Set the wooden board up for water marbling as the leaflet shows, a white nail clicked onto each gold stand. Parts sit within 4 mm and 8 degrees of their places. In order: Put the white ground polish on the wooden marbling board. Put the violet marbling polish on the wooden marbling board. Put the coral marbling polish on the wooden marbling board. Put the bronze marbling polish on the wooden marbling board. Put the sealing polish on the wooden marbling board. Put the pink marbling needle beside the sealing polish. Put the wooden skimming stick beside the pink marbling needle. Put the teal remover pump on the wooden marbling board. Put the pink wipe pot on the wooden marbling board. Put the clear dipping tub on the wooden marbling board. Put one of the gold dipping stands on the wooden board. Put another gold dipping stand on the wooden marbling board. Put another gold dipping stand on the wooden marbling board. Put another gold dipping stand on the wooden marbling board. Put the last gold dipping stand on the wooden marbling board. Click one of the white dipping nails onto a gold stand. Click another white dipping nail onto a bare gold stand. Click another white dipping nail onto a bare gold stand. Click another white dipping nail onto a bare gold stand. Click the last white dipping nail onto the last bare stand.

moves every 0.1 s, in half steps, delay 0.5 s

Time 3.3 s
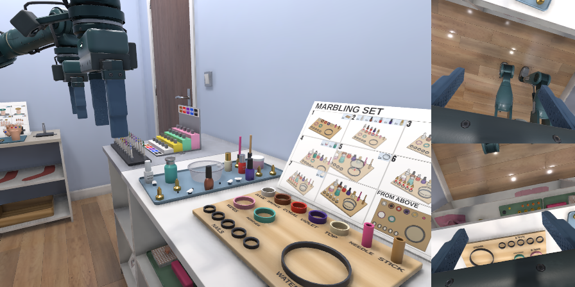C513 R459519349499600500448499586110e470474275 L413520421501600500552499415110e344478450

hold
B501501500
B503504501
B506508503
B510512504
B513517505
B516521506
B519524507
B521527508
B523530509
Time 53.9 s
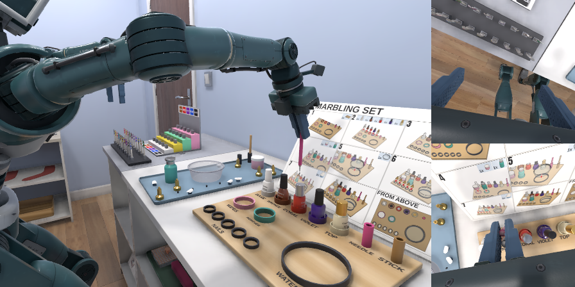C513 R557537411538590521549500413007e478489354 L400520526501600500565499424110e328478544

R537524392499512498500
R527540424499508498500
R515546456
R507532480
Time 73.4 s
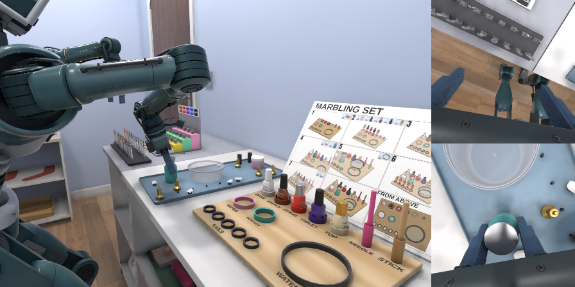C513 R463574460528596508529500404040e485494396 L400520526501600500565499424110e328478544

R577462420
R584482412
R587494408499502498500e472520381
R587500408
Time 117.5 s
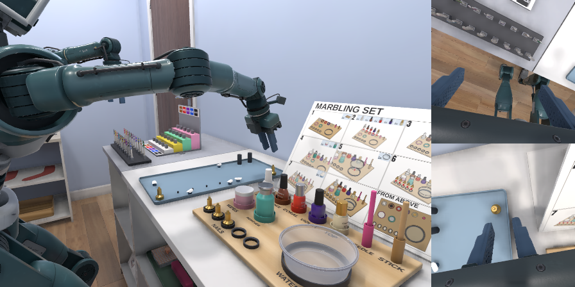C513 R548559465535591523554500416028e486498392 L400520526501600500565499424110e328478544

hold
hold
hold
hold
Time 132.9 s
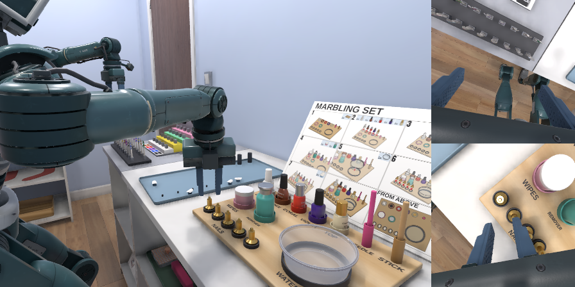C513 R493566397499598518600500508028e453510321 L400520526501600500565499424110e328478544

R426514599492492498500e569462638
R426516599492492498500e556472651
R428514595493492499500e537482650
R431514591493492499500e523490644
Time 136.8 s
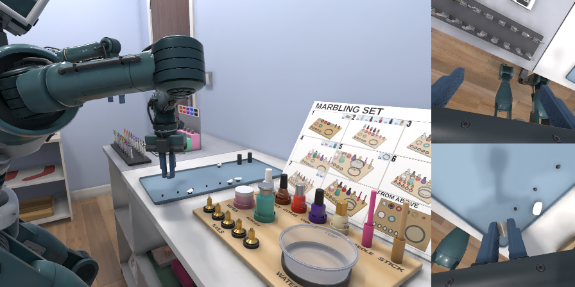C513 R466570434500600501598500480013e484494366 L400520526501600500565499424110e328478544

R562490433500554500500
R556494440500548500500
R543504454497536499500
R526508472497522499500
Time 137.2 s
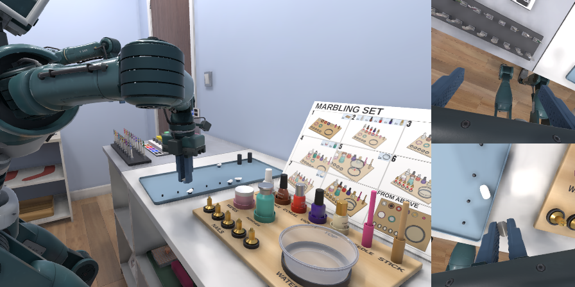C513 R480568419500600500582500443013e476498347 L400520526501600500565499424110e328478544

R512506489
hold
R500500500
hold
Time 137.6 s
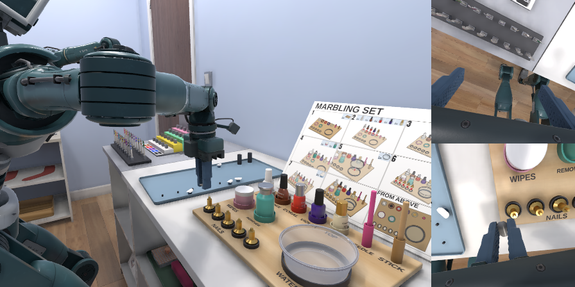C513 R493567405500600501555501416013e468502335 L400520526501600500565499424110e328478544

R498504501
R498512501
R498518501501500502500
R499522503
R499518503
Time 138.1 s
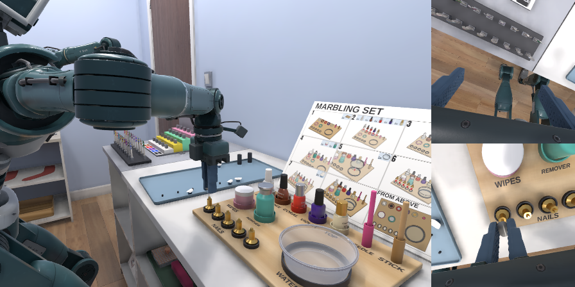C513 R495568403500600500549500413013e467503334 L400520526501600500565499424110e328478544

R500508500
hold
hold
hold
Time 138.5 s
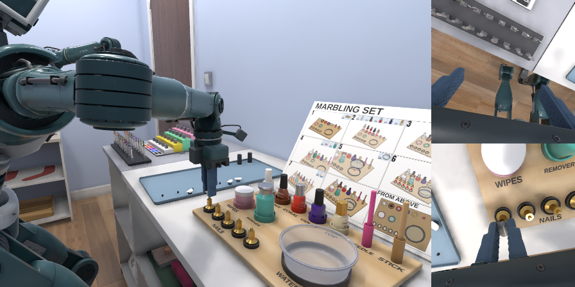C513 R495571403499600500549501413013e467503334 L400520526501600500565499424110e328478544

R500504500
R500508500
R500512500
R500516500
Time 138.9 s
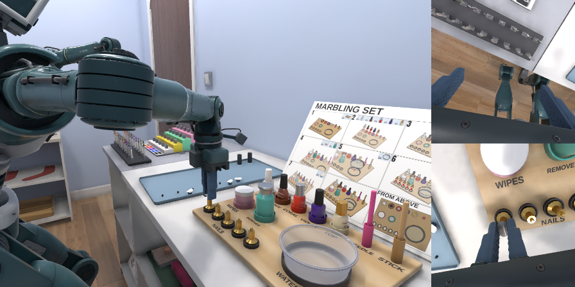C513 R495572403499600500549501413013e468503334 L400520526501600500565499424110e328478544

R500516500
R500514500
R500502500
R500492500
R501490502
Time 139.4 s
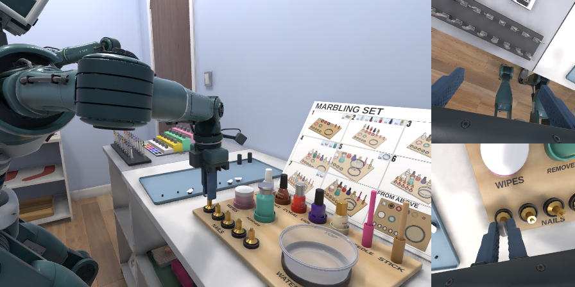C513 R495572403500600500549500413013e468503334 L400520526501600500565499424110e328478544

hold
hold
R500498500502500499500
hold
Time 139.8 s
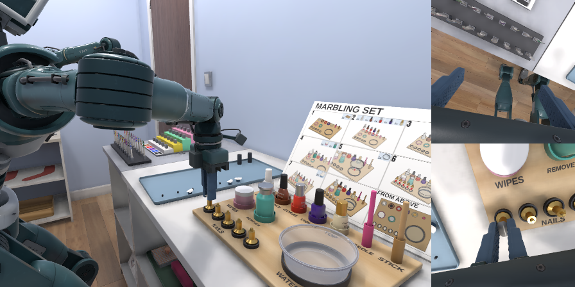C513 R494573403499600500549500413013e468503334 L400520526501600500565499424110e328478544

hold
R500506500
R500510500
hold
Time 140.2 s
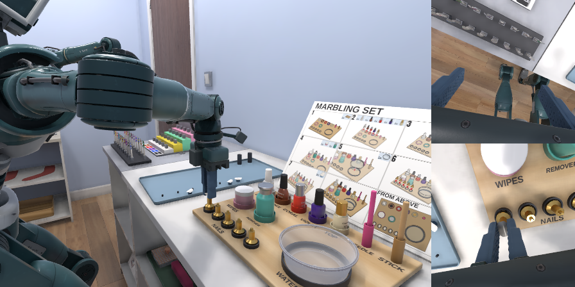C513 R494571403499600500549500413013e468503334 L400520526501600500565499424110e328478544

R501504502
hold
hold
R501500502500500500513
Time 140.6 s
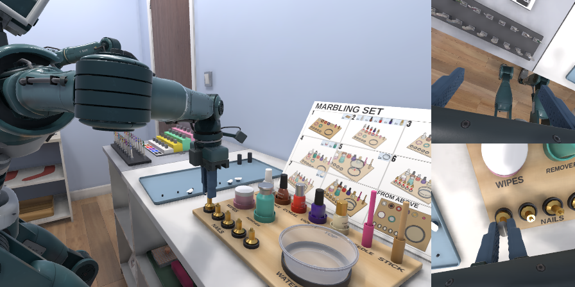C513 R494571403500600501549501413013e467503334 L400520526501600500565499424110e328478544

hold
hold
hold
R501490502
R502468508502498499500
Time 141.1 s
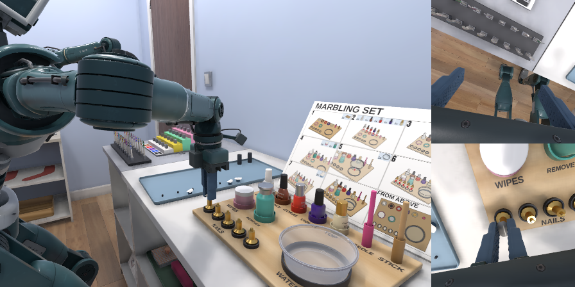C513 R495572403499600500549501413013e467503334 L400520526501600500565499424110e328478544

R511460528501492497500
R520470558502484495500e533472544
R530486586503476494500e548460572
R537498603505472493500e551466586
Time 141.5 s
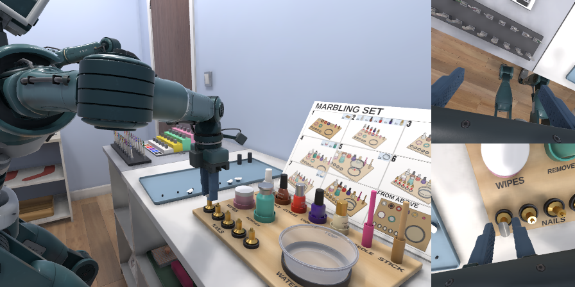C513 R495572403499600500549501413026e468503334 L400520526501600500565499424110e328478544

R538508609506472494500e547476597
R537514612508470494500
R537520612508470494500
R537524607508472494500
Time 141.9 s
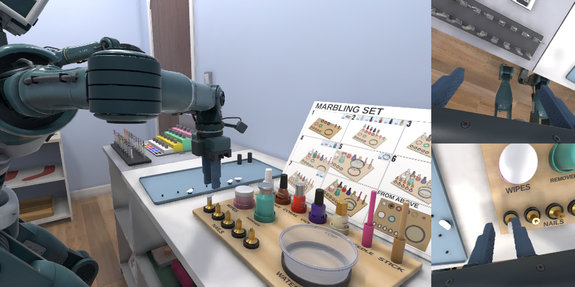C513 R497566410501600501555500416026e471501339 L400520526501600500565499424110e328478544

R528534587508478494500
R520542562506484494500
R512538535504490498500
R507520512
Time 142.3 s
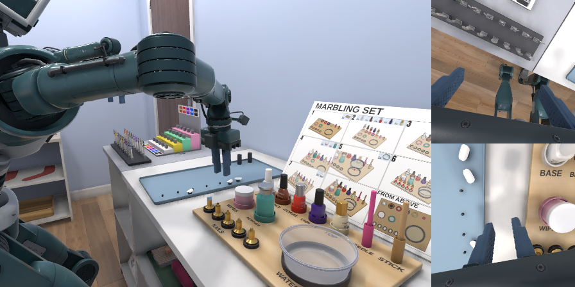C513 R505567432506600506571500429026e481495358 L400520526501600500565499424110e328478544

hold
hold
hold
hold
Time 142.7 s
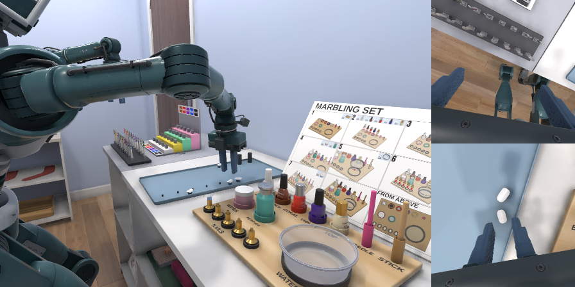C513 R511574451508599511582500442026e486497376 L400520526501600500565499424110e328478544

hold
R499502498
hold
hold
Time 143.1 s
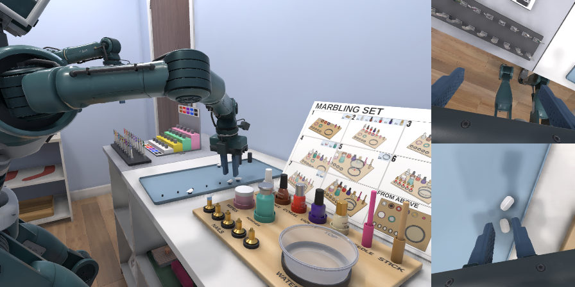C513 R512576452508599512583500444026e486498377 L400520526501600500565499424110e328478544

hold
R500500500500500500494
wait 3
R500506500
R500520500
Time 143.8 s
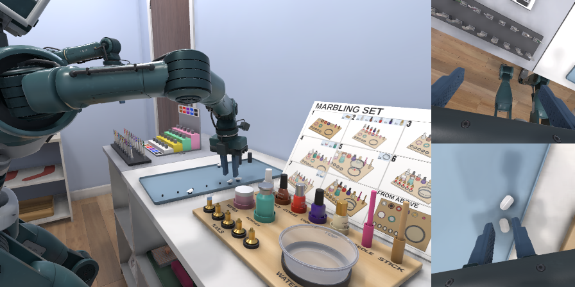C513 R512576452508599512583500444026e486498377 L400520526501600500565499424110e328478544

R500528500
R501526502
R500518500
R500510500
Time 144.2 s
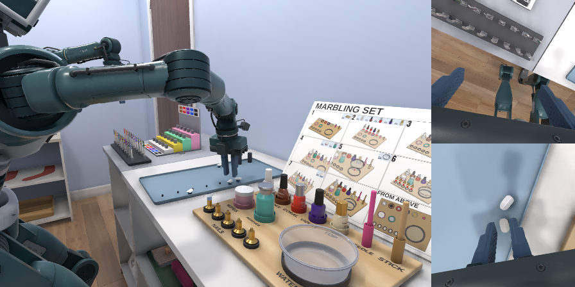C513 R512576452508599512583500444020e486498377 L400520526501600500565499424110e328478544

hold
hold
R500498500500500500480
hold
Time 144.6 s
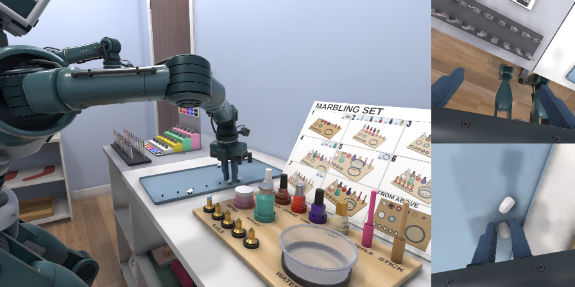C513 R512582452508599512583500444020e486500378 L400520526501600500565499424110e328478544

hold
hold
R500496500
R499476494500502500500
R496454480500504500500
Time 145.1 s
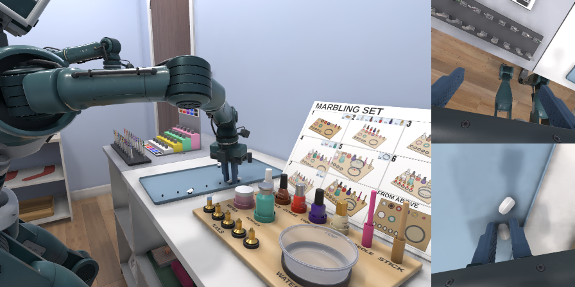C513 R512582452508599512583500444016e486501378 L400520526501600500565499424110e328478544

R490444444500512500500e488472436
R484448411500520500500e479476405
R478460387500526500500e467488388
R477470376498528501500
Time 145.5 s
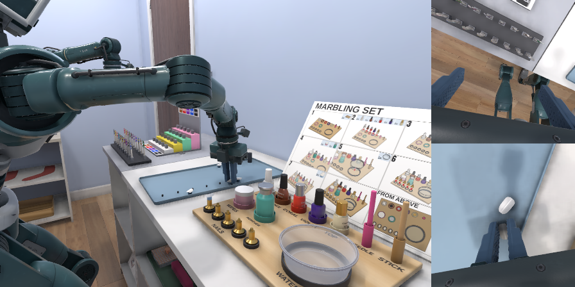C513 R512581452508599512583500444013e486501378 L400520526501600500565499424110e328478544

R477474372498530501500
R476476370498530501500
R476482375498528501500
R478492383498526501500
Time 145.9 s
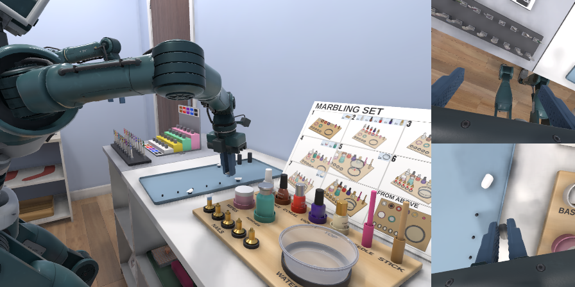C513 R510570438510599512576500435013e484496365 L400520526501600500565499424110e328478544

R482512407498520501500
R488528443498514501500
R495524473
hold
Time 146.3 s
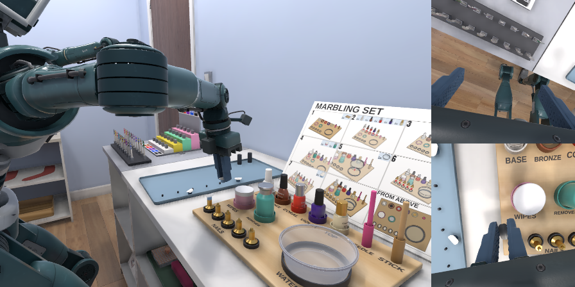C513 R504564411512599510561501420013e472500339 L400520526501600500565499424110e328478544

R501500497
hold
R500502500
R501508502
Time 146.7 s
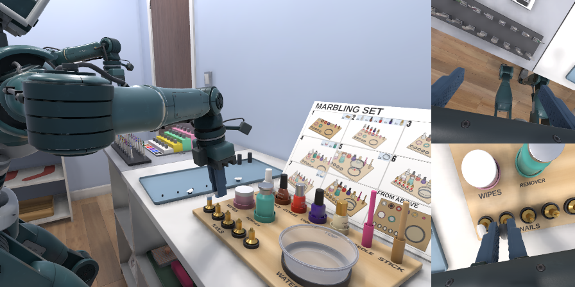C513 R501567395513599508549500413013e458508325 L400520526501600500565499424110e328478544

R501514502
R500518500
R500520500
R500514500
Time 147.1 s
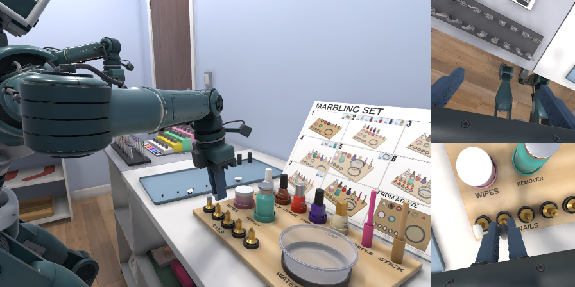C513 R501568394513599507550500413013e457508324 L400520526501600500565499424110e328478544

hold
R500502500501500502500
hold
hold
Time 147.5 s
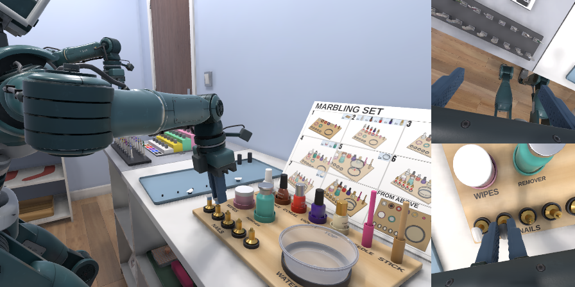C513 R501571394513599507549500413013e458508325 L400520526501600500565499424110e328478544

R500506500
R500510500
R500514500
R500518500
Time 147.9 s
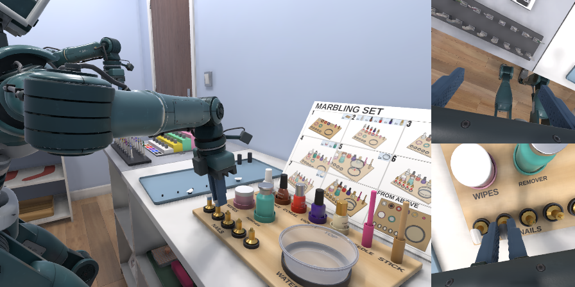C513 R501572394512599508549501413013e458508325 L400520526501600500565499424110e328478544

hold
R500514500
R500504500
R499492498
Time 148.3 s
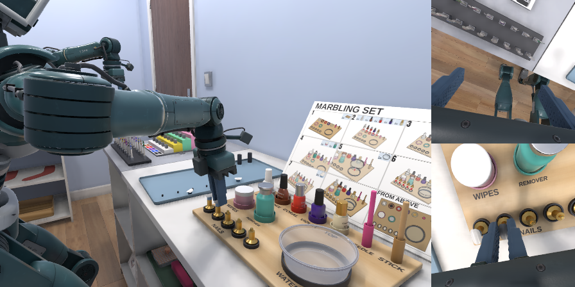C513 R501572395512599508549501413013e458508325 L400520526501600500565499424110e328478544

hold
R498494501
hold
hold
hold
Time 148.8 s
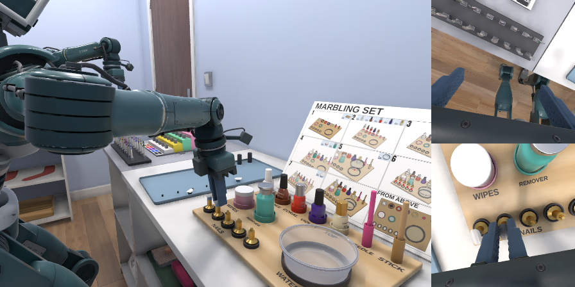C513 R501572395512599508549501413013e458508325 L400520526501600500565499424110e328478544

hold
hold
hold
hold
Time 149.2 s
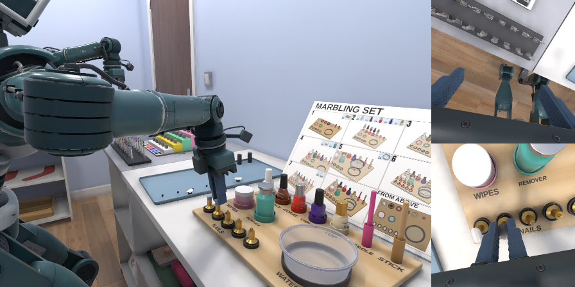C513 R501571395512599508549501413013e458508325 L400520526501600500565499424110e328478544

R500504500
R500508500
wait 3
R498500501500500500523
hold
R500500500
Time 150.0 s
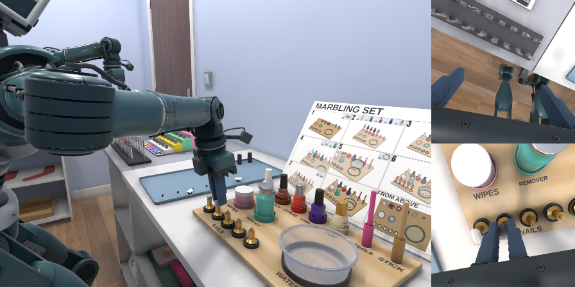C513 R501572395512599508549501413013e458508325 L400520526501600500565499424110e328478544

hold
hold
hold
R500488504500498500500
R504466512500494500500
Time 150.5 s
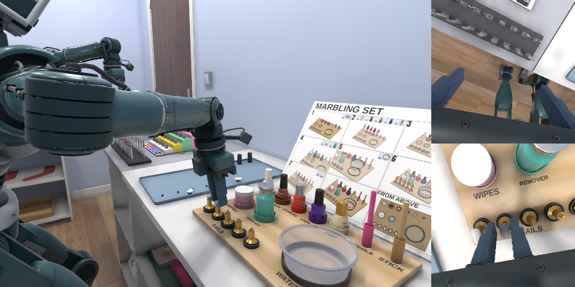C513 R501572395512599508549501413025e458508325 L400520526501600500565499424110e328478544

R510458536500482500500
R520468567500466500500
R527484592500452500500
R529498605500446500500e568454584
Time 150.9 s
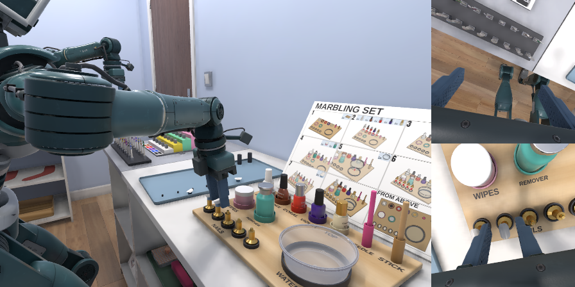C513 R501572395512599508549501413036e458508325 L400520526501600500565499424110e328478544

R529508609500444500500
R531510608501444497500
R527514606502444499500
R529512605502446499500
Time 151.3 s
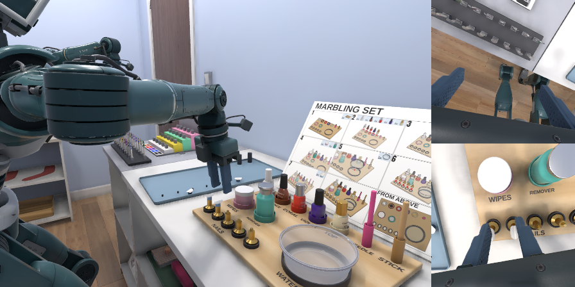C513 R503565402511599509561501421036e464505330 L400520526501600500565499424110e328478544

R530514607500446500500
R530520607500444500500
R525530589503452501500
R517544566503466501500
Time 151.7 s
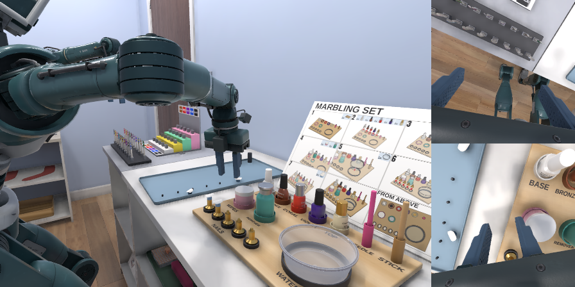C513 R509566425507599512587500451036e478496350 L400520526501600500565499424110e328478544

R511540537502482499500
R506522515501492497500
hold
hold
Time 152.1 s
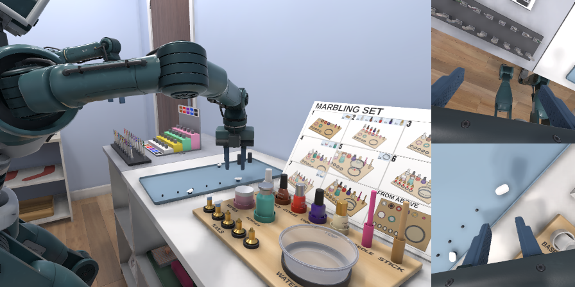C513 R516569447501599514600500490036e485496373 L400520526501600500565499424110e328478544

hold
hold
hold
R502500499
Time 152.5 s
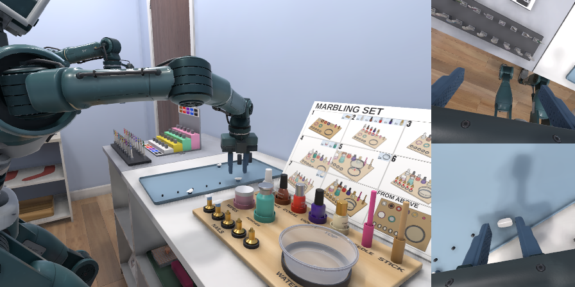C513 R519576457499599515600500508036e486501384 L400520526501600500565499424110e328478544

hold
R502500499
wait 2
R500514500
R500526500
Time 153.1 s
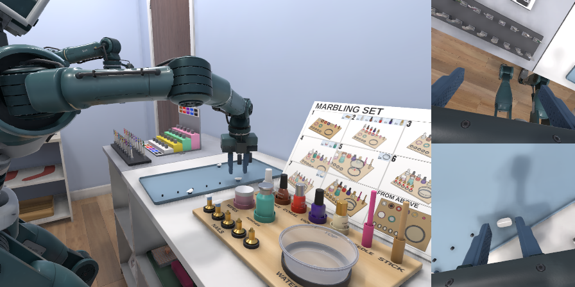C513 R519576457499599515600500508036e486501384 L400520526501600500565499424110e328478544

R500530500500498500500
R500522500
R500514500
hold
hold
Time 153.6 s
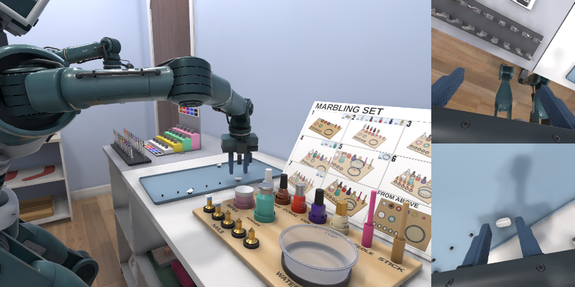C513 R519577457499599515600500508036e486501384 L400520526501600500565499424110e328478544

hold
R500500500500500500464
hold
hold
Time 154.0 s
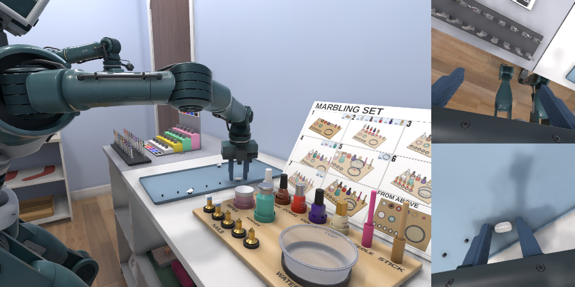C513 R519582457499599515600500508036e487504385 L400520526501600500565499424110e328478544

hold
hold
hold
R499486498500502500500e500484500
R499460494500506500500e500472491
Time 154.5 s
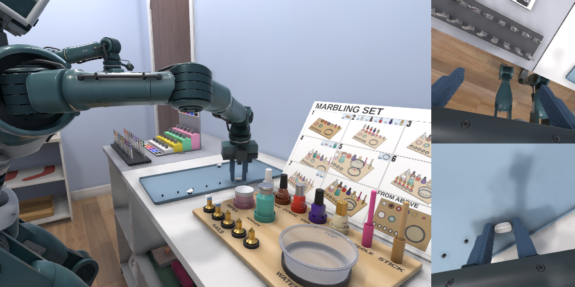C513 R519582457499599515600500508024e487504385 L400520526501600500565499424110e328478544

R500436475500522500500
R499426444500548500500
R501428418500570500500
R501446404498582501500
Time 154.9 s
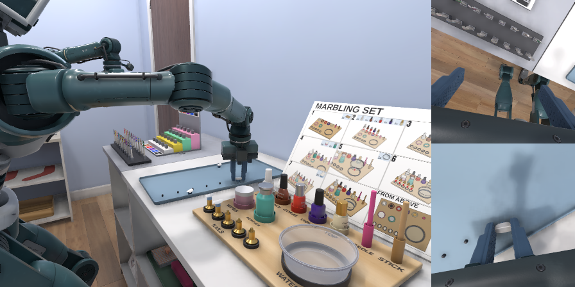C513 R519582457499599515600500508023e487504385 L400520526501600500565499424110e328478544

R500462398498588501500
R499472396498590501500
R499478392498590501500
R498482394500590500500e465510421
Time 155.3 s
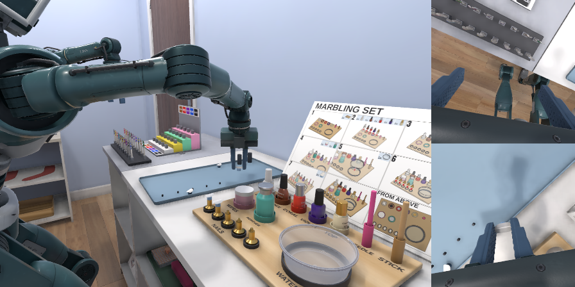C513 R519568449503599515599499483023e486496377 L400520526501600500565499424110e328478544

R498486394500592500500e463516427
R497488393498592501500e460518433
R498490390498590501500
R497490393498590501500
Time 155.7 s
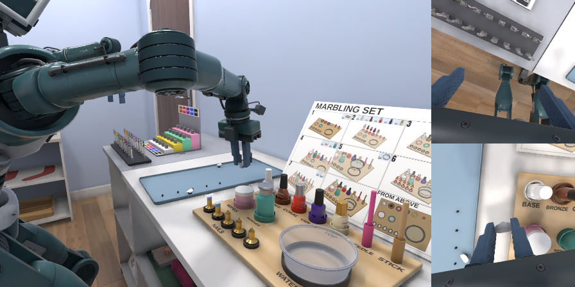C513 R518560427511599510569500427023e480493357 L400520526501600500565499424110e328478544

R495496394498590501500
R493502395498590501500
R494512396500588500500
R495528398500586500500
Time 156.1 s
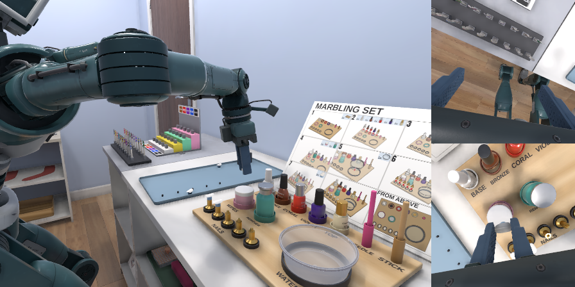C513 R518557404515599501508500400023e472497341 L400520526501600500565499424110e328478544

R496544416499572503500
R498554449498546501500
R498548476500522500500
R500524491500508500500
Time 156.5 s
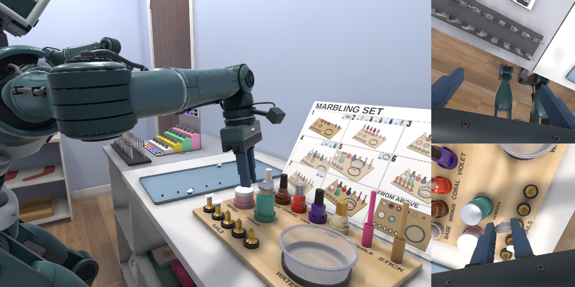C513 R516556382512599492445500417023e463505329 L400520526501600500565499424110e328478544

hold
hold
hold
hold
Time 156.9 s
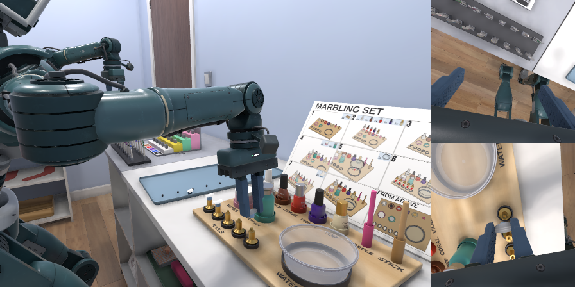C513 R516566367507599487414499449023e456510323 L400520526501600500565499424110e328478544

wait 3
R500506500499500498500
R500514500
R500520500499500498500
R501520502
R500512500
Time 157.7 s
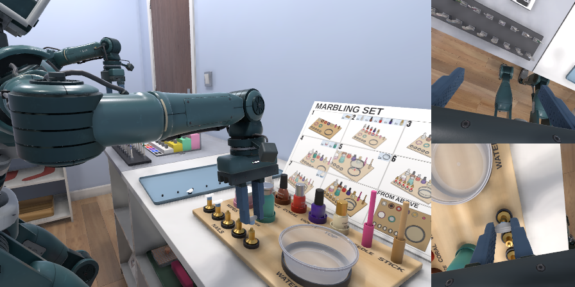C513 R515568366506599487413499451023e456510323 L400520526501600500565499424110e328478544

hold
hold
R500502500
R500504500
